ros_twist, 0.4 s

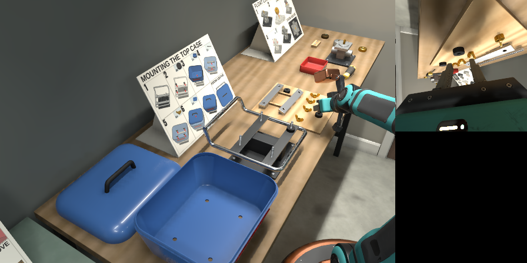R 338 -424 46, 49 -60 -63, 77 63 0, 39. Camera 164 787 786, 41 -69 -60, -86 -51 0

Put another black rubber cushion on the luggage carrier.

twist: {linear: {x: 0.008, y: -0.011, z: -0.043}, angular: {x: 0.00, y: 0.00, z: 0.00}}
gripper: {position: 0.039}
